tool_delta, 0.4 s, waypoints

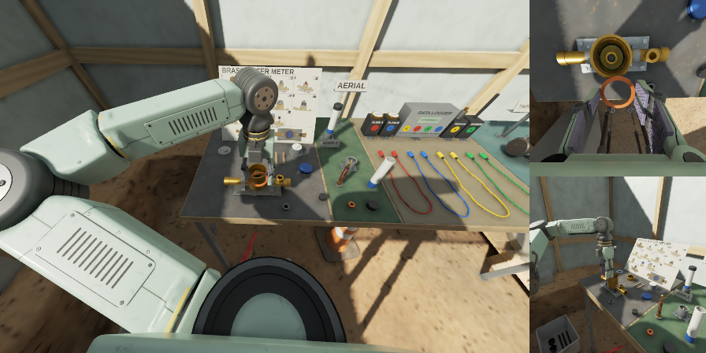R -19 396 342, 0 100 0, 100 0 -7, 55. Camera 521, 0 76 65, 100 0 0

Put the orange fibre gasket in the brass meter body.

R551489505500500500498
